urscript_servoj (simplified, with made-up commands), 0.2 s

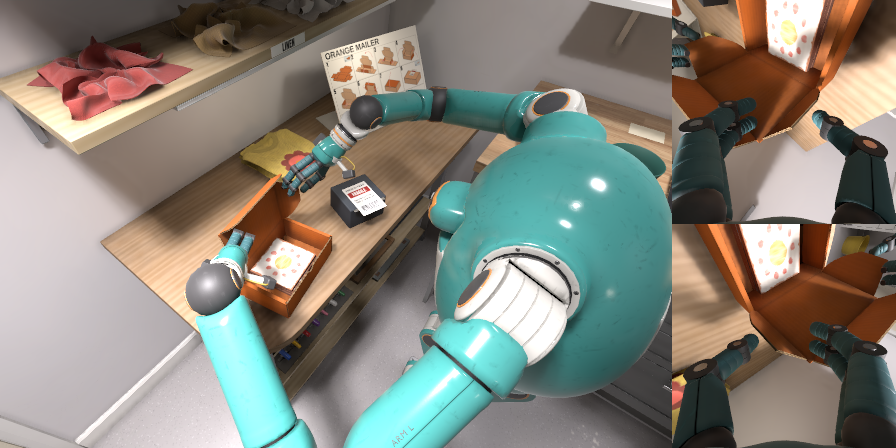R joints 70 41 -47 114 55 -68 -1, 503 34 987, 44 56 -70, 2 77 63, 57, tips 0 -37 146, 12 36 147, -12 36 147. L joints 28 62 2 114 85 -73 -44, 491 272 985, 46 -54 -70, -6 77 -64, 62, tips 0 41 146, 12 -38 147, -12 -38 147. Torso joints 467. Base. Camera 118 538 1582, 32 -57 -76, -87 -50 2
right: servoj([1.2204, 0.7125, -0.8199, 1.9876, 0.9621, -1.1903, -0.0124])
right: rq_move(141)
right: set_thumb([0.000, -0.037, 0.146])
right: set_index([0.012, 0.036, 0.147])
right: set_middle([-0.012, 0.036, 0.147])
left: servoj([0.4964, 1.0821, 0.0326, 1.9883, 1.4758, -1.2698, -0.7711])
left: rq_move(130)
left: set_thumb([0.000, 0.041, 0.146])
left: set_index([0.012, -0.038, 0.147])
left: set_middle([-0.012, -0.038, 0.147])
set_torso([0.467])
set_base([0.000, 0.000, 0.0000])

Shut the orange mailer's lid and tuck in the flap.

right: servoj([1.1627, 0.7484, -0.7209, 1.9241, 1.1553, -1.1203, -0.0349])
right: rq_move(138)
right: set_thumb([0.000, -0.038, 0.145])
right: set_index([0.012, 0.038, 0.147])
right: set_middle([-0.012, 0.038, 0.147])
left: servoj([0.5375, 1.0742, 0.0612, 1.8345, 1.6439, -1.3378, -0.7574])
left: rq_move(142)
left: set_thumb([0.000, 0.035, 0.145])
left: set_index([0.012, -0.034, 0.146])
left: set_middle([-0.012, -0.034, 0.146])
set_base([0.000, 0.000, 0.0002])
